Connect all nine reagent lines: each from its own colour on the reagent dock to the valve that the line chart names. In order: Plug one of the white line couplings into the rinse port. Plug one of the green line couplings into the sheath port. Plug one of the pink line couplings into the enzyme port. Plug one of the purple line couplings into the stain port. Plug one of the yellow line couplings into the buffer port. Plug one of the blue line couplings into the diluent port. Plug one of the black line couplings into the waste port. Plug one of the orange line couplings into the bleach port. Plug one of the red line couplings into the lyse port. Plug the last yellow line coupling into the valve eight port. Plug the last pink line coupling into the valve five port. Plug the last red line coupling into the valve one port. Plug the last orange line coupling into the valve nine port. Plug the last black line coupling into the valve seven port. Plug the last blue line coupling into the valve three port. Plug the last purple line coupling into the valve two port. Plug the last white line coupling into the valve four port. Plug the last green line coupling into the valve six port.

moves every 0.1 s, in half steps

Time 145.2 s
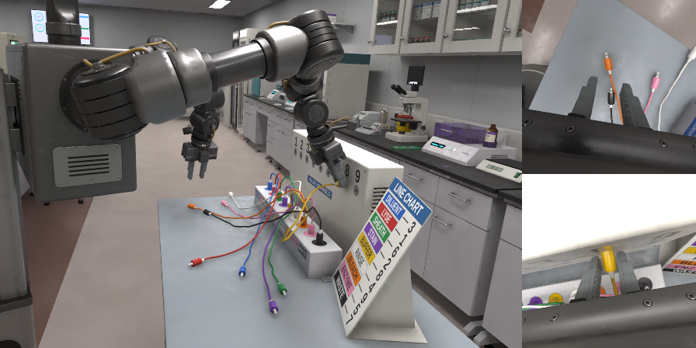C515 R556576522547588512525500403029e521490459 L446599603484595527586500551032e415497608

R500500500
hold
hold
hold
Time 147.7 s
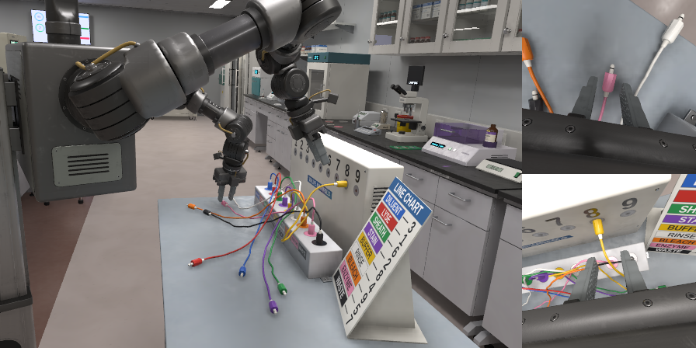C515 R541559515546588511525500403032e517473453 L471625621484595526586500551032e432524597

L496524507
L497514503
hold
hold
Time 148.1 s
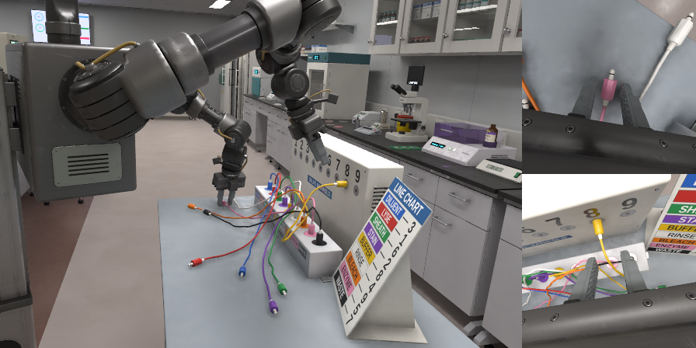C515 R541559515546588511525500403032e517473453 L470628622484595527586500551032e432527596

L500500500500500500468
hold
hold
hold
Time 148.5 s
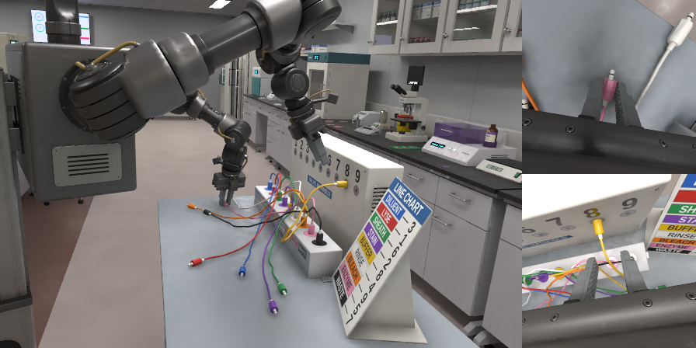C515 R541559515546588511525500403032e517473453 L470628622484595527586500551016e432527596

hold
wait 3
L501492498
L501480496
L501462492
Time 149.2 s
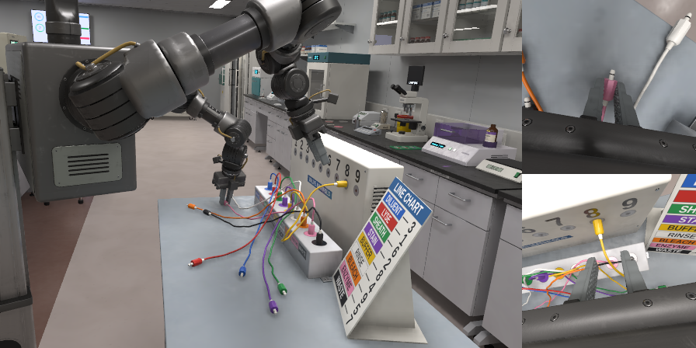C515 R541559515546588511525500403032e517473453 L470627622484595527586500551015e432526597

L495448490501504498500
L483438488500512500500
L469434486500520500500
L454434487500528500500
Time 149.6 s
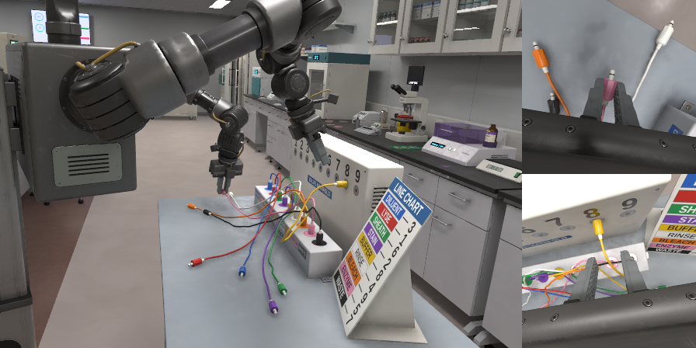C515 R541559515546588511525500403032e517473453 L467614619487595528590499544015e426515603

L442438490497532501500e434432541
L436440490497536501500
L437440488499536502500
L435438487499536502500
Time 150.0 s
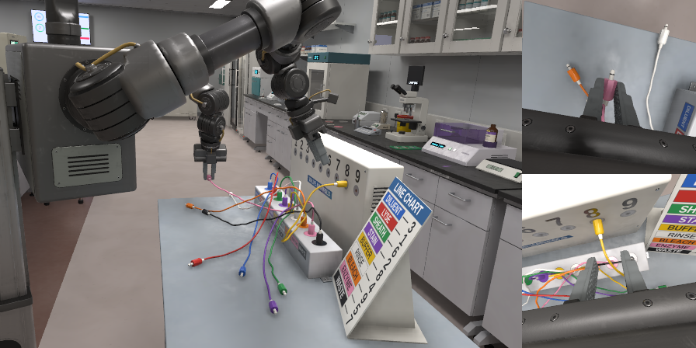C515 R541559515546588511525500403032e517473453 L454601617495595530598499519015e410501611

L437438488499536502500
L444442490500536500500
L456448494500536500500
L479454499499538502500
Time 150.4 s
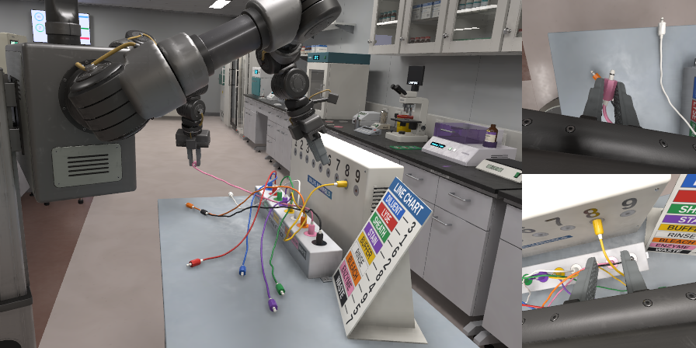C515 R541559515546588511525500403032e517473453 L443588614504595531600499492015e394492616

L503462505499538502500e466474501
L525470513499536502500
L539474515500536500500
L547476517500538500500
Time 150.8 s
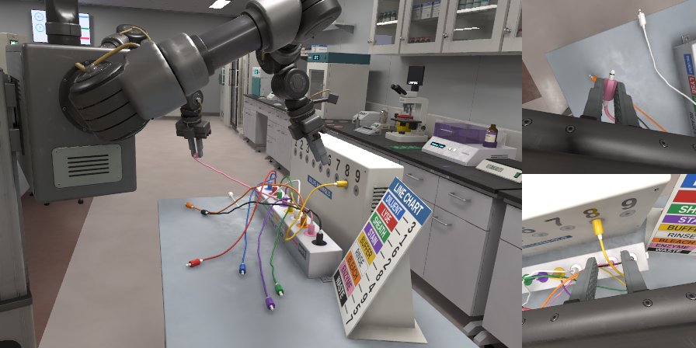C515 R541559515546588511525500403032e516473453 L447581616511595529594500466015e389488616

L547476517500538500500
L547476517500536500500
L548478516500536500500
L544480512500532500500
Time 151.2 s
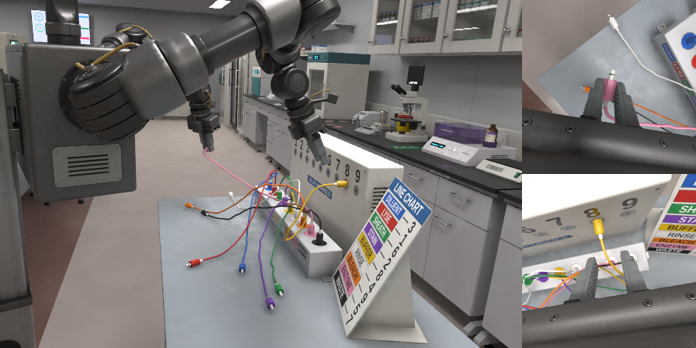C515 R541559515546588511525500403032e516473453 L456576620518595524581500441015e390487616

L539482511501528498500e506510502
L525486508501520498500e501512504
L513492506500512500500
L506496502500506500500
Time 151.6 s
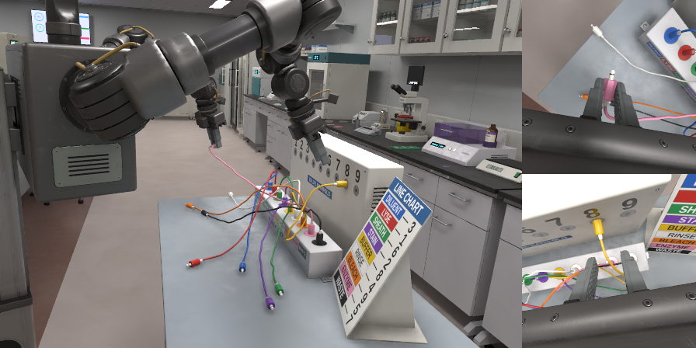C515 R541559515546588511525500403032e517473453 L463574621522595521571499430015e390488616

hold
hold
L500500500
hold
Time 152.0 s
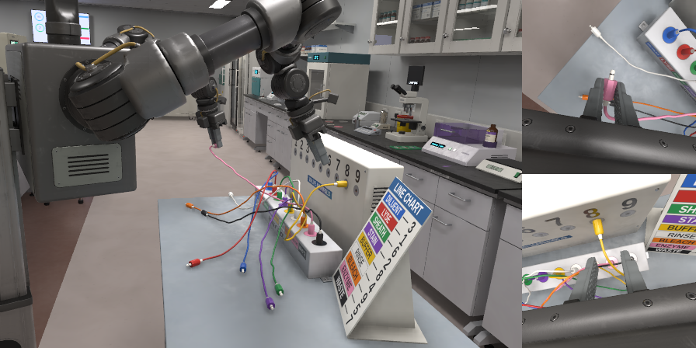C515 R541559515546588511525500403032e517473453 L463573621522595521571499429015e391488616

hold
hold
B500500499
B500500492
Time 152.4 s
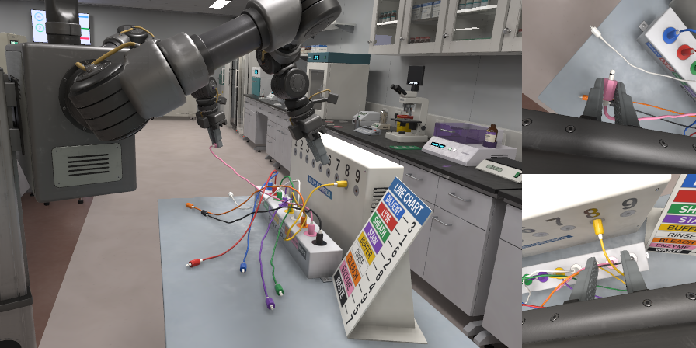C515 R541559515546588511525500403032e517473453 L463574621522595521571499429015e391488616

B500500480
L503498499502502501500 B500500464
R504500495 B500500451
B500500440
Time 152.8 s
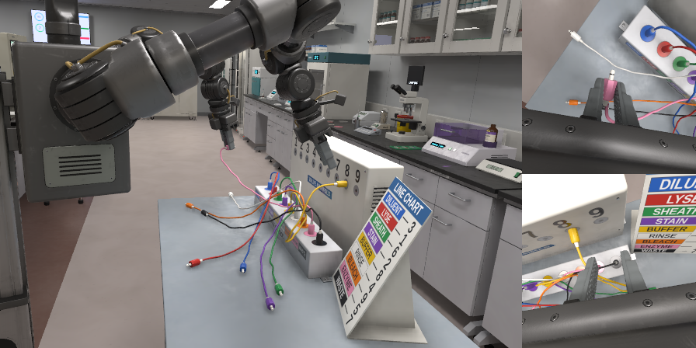C515 R545559500547588507515499401032e515473440 L478574614524595519563500422015e405488615

R502500492 L504498495 B500500433
R499500496 B500500429
B500500428
B500500430
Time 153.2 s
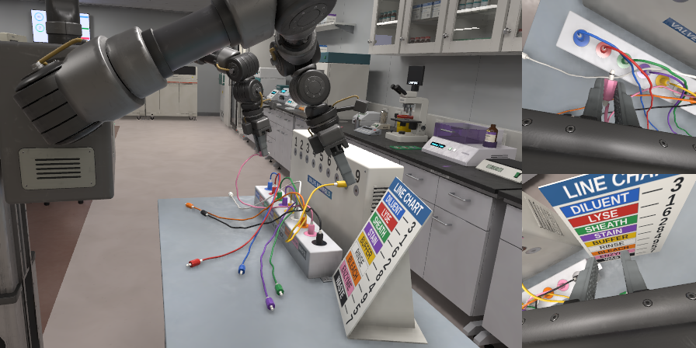C515 R549559466547588497494500400032e507473414 L507573591528595514545500411015e437488607

B500500434
B499500443
B499500453
R497498503 L497500501498500499500 B500500466
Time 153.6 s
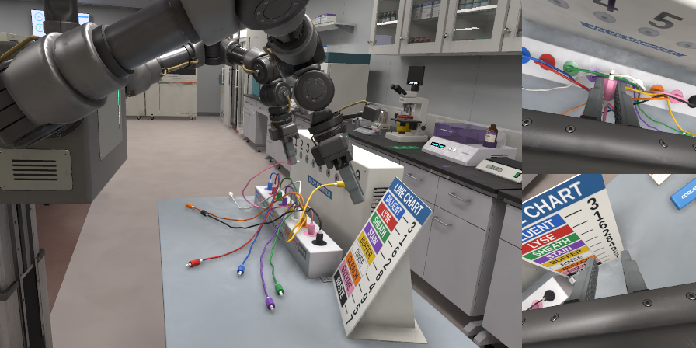C515 R546559436546588489476500403032e495473393 L528573567530595509528500404015e461488596

L497500503 B501500481
R500500506 L498500506
R502500507 L498502508
hold
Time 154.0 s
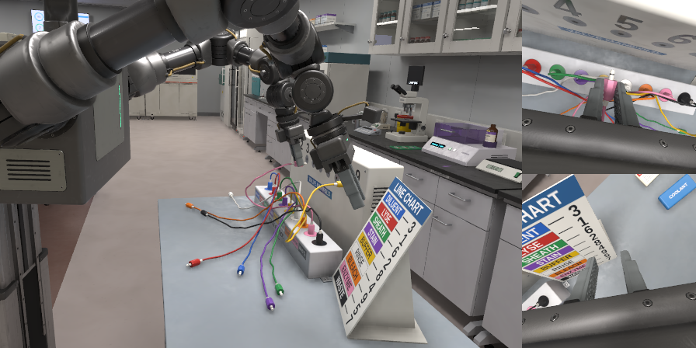C515 R546559432545588487473500404032e493473390 L531574563530595507525499403015e465488595

L498498499
hold
hold
hold
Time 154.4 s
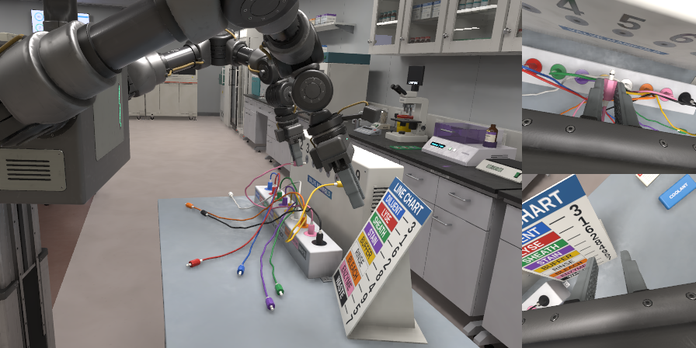C515 R545559432545588487473500404032e493473390 L531573563530595507525499403015e465488595

hold
hold
hold
L505502497
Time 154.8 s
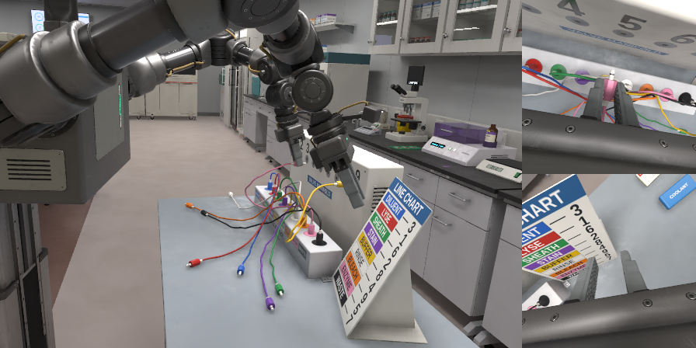C515 R545559432545588487473500404032e493473390 L531573563530595507525499403015e465488595

L511506497
L521510501
L527514502502502501500
L524512504
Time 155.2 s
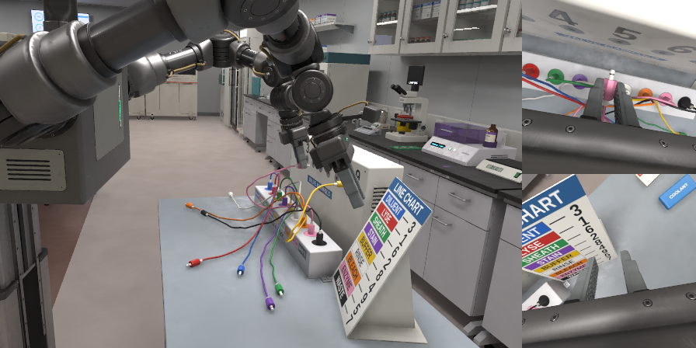C515 R545559432545588487473500404032e493473390 L535575563530595508525500403015e468490592

L518508504
L510504501
hold
hold
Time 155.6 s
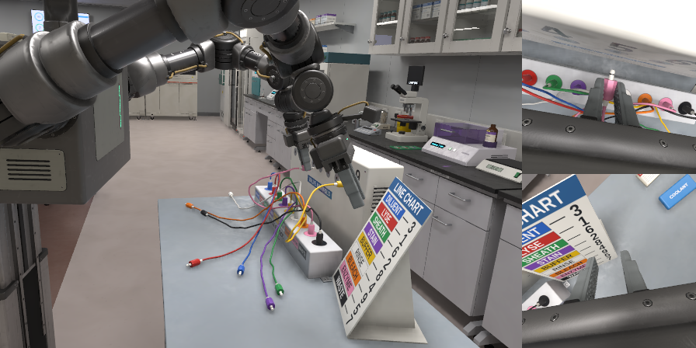C515 R545559432545588487473500404032e493473390 L537577564530595508524500403015e469491591

L508500502
L519500506
L527500509
L529500509500498500500
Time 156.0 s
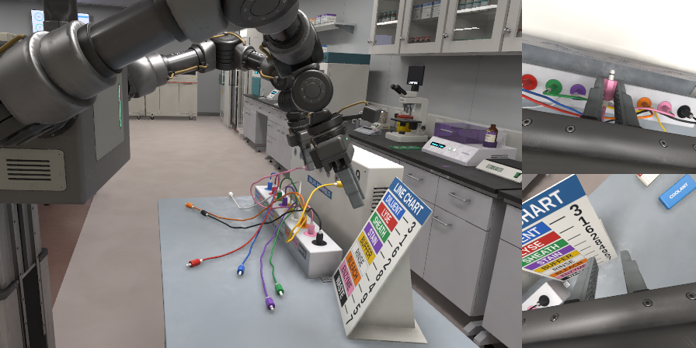C515 R545559432545588487473500404032e493473390 L541577565530595508524500403015e471491590

L527500507
L527500507499500497500
L529500509500500494500
L534500511502500492500
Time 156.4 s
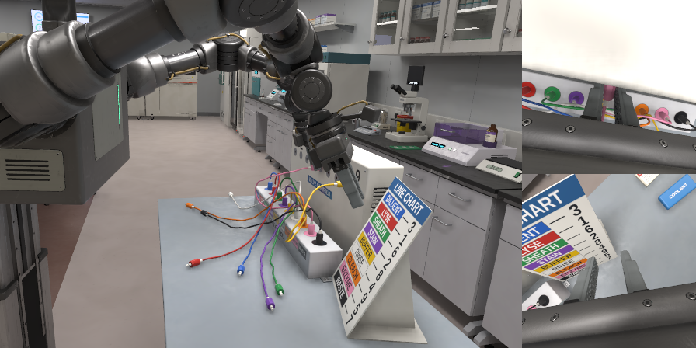C515 R545559432546588487473500404032e493473390 L545577566530595507524499403015e473493588

L538500512503498490500
L538500512503498490500
L536500512
hold
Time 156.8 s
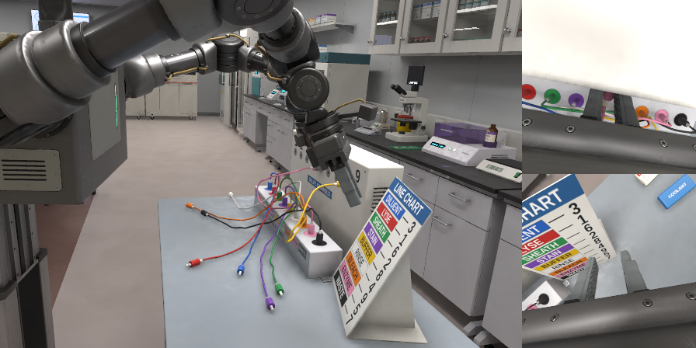C515 R544558432546588487473500404032e493473390 L546577566530595507524500403015e474493586

hold
L527500509
L516500507502498494500
L509500505501498496500
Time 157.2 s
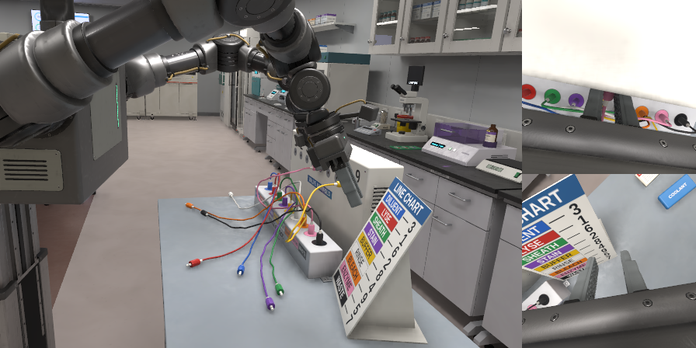C515 R544559432546588487473500404032e493473390 L546577566530595508524500403015e474493587

L503500503501498498500
L500500500
L496500499498500499500
hold
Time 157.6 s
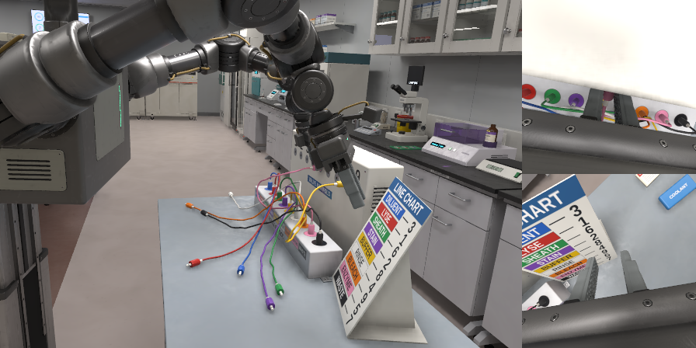C515 R546559432545588487473500404032e493473390 L546577566530595508525500403015e473492588

hold
L494500500
L494500498
L498498499500500500500
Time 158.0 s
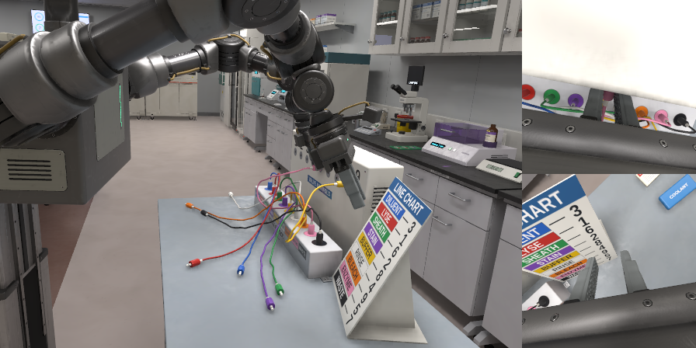C515 R546559432545588487473500404032e493473390 L546577566531595507525499403015e472493588

hold
hold
hold
L498500499
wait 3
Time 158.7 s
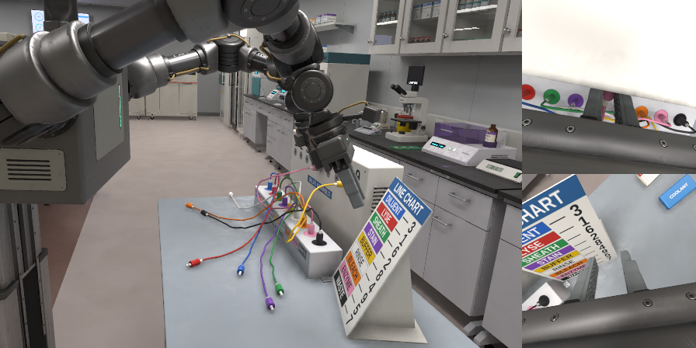C515 R545559432545588487473500404032e493473390 L546577566531595507524499403015e473493588

L498500499500500500517
hold
hold
L500498500
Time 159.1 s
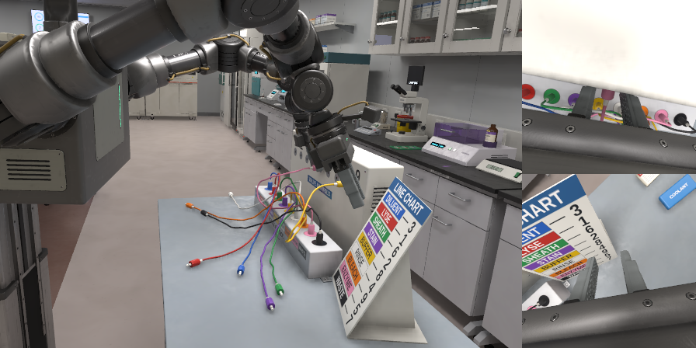C515 R545559432545588487473500404032e493473390 L546577566531595507525499403032e473493588

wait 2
L500498500
L494490500
L488480498501500503500
L484464497
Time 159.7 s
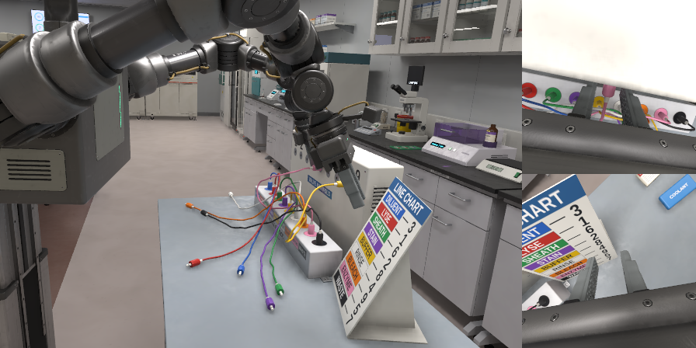C515 R545559432545588487473500404032e493473390 L545575566530595507524500403032e472491588

L481452494500502500500
L478452491498510499500
L475460487498518499500
L475474481498526499500
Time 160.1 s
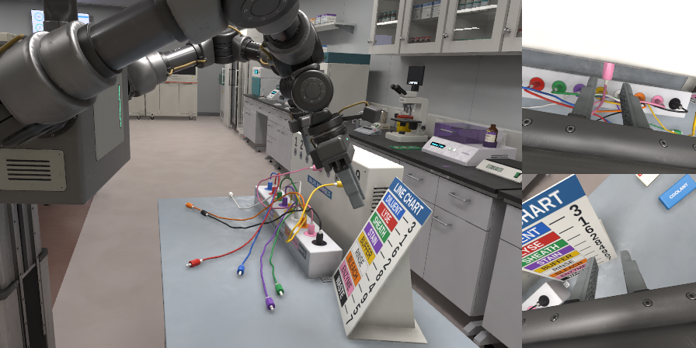C515 R545559432545588487473500404032e493473390 L541566565530595505520499402032e467486591

L475488479498532499500
L478496478496536499500
L478500478496538499500
L476500477496538499500
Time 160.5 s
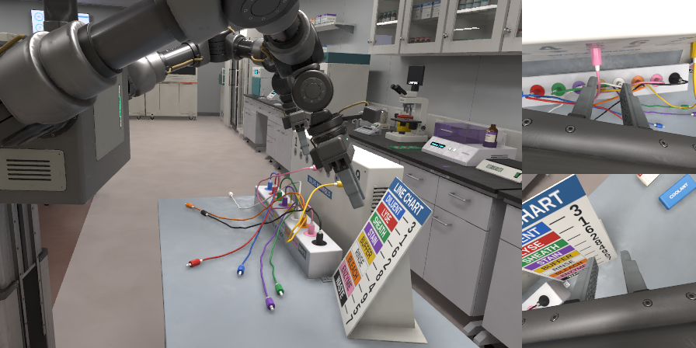C515 R545559432545588487473500404032e493473390 L535564560532595495492497400032e463486596

L476500477496536499500
L474498477496536499500e482498515
L475498475496538499500e483496513
L471500474498538499500
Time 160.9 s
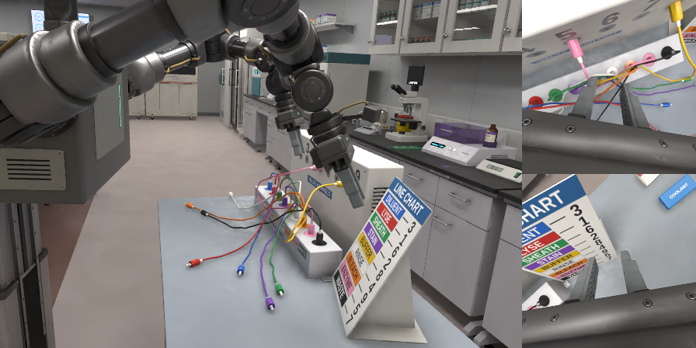C515 R545559432545588487473500404032e493473390 L530563555530594484465495406032e459486599

L467502472498538499500
L461500466497536497500
L456498462497536497500
L450498460496536499500
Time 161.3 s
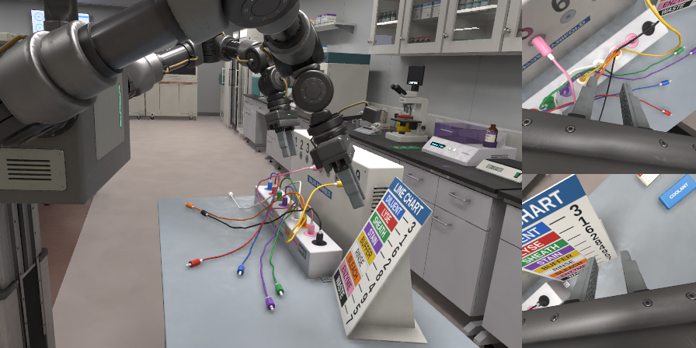C515 R546559432545588487473500404032e493473390 L523564549526593476443495418032e456487602

L447498457496536499500
L445500455496536499500
L445500455498536499500
L445500455498536499500e496494501
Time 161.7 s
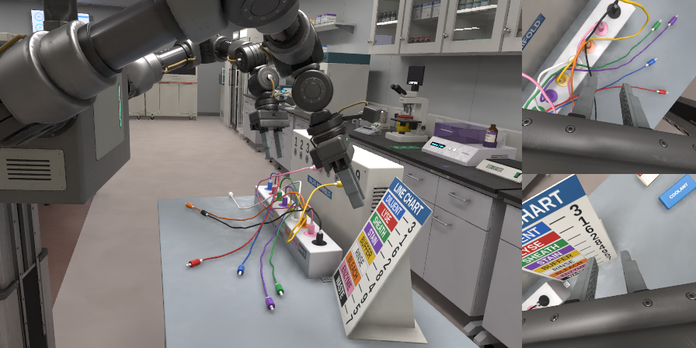C515 R545559432545588487473500404032e493473390 L510564538519593467421494439032e453487604

L445498455496538499500e496492499
L445498457496538499500
L444500459496536501500
L443500456496536501500
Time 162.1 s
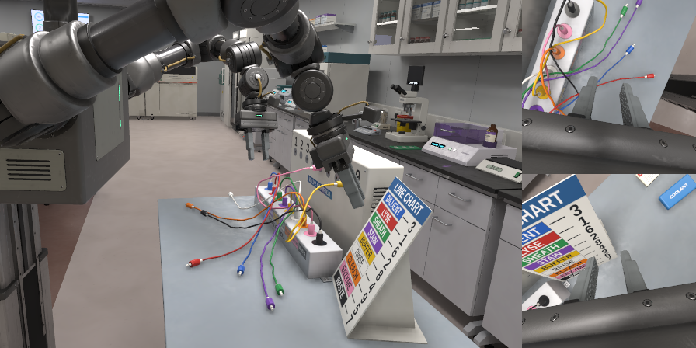C515 R545559432545588487473500404032e493473390 L498563529510592461407494463032e453486604

L445500457498536499500
L445502457498536499500
L447508457496538499500
L451522463496538499500
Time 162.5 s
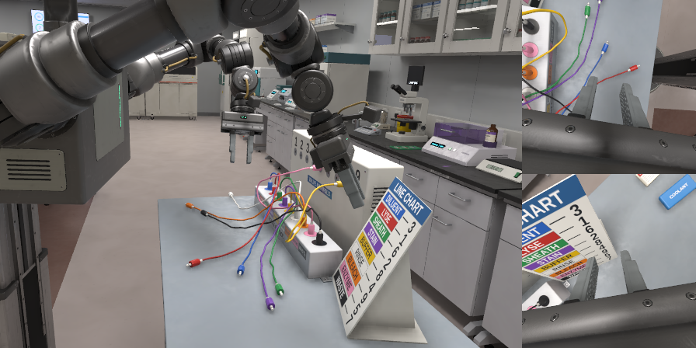C515 R545559432545588487473500404032e493473390 L486564520500591458401495490032e456486602

L457538469496536499500e526514483
L464560476496536499500e533524481
L469574479496536499500
L471584480496538499500
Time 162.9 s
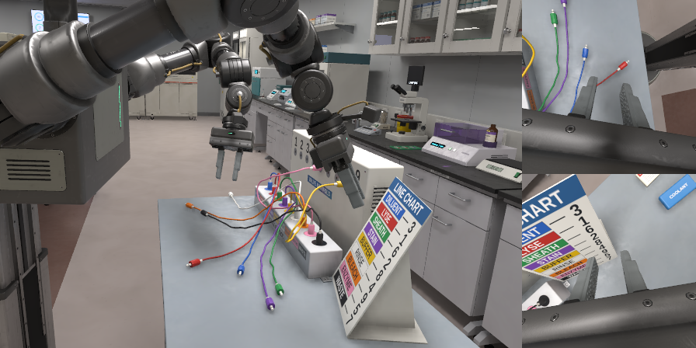C515 R545559432545588487473500404032e493473390 L478576514489590457402496517032e463492598

L473588481497538497500
L474588483499538497500
L474586483498536499500
L472586482496536499500e540558462
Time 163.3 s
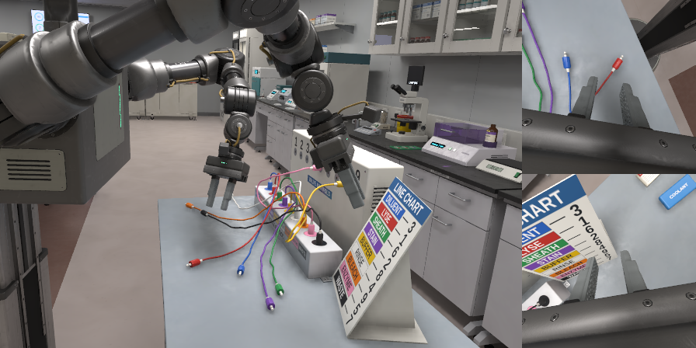C515 R545559432545588487473500404032e493473390 L472595510478589461410497544032e473505591

L472586482497536497500e538556460
L475576486497532497500e531552462
L481566487498528499500
L485548493498520499500
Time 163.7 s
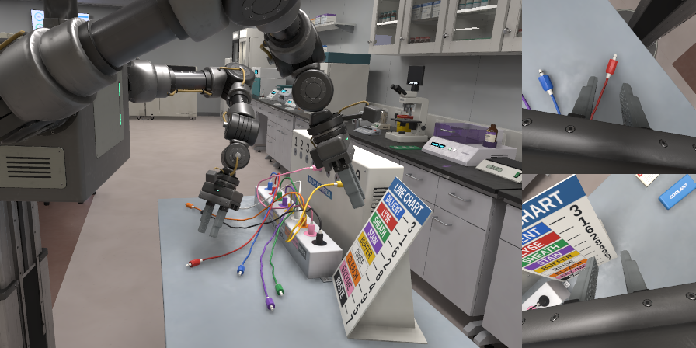C515 R545559432545588487473500404032e494473390 L467612507470589465424500565032e480517583

L491530495499512497500
L494512498501506498500
hold
L500500500
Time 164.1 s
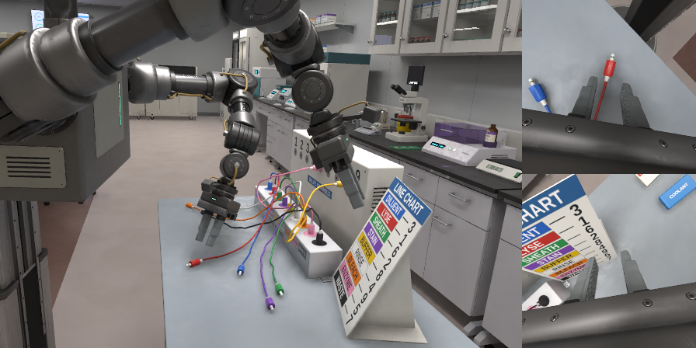C515 R545559432545588487473500404032e494473390 L465616506468589467428500569032e482520581

hold
hold
L496508494500502500500
L489518488499504502500
L485530482499504502500
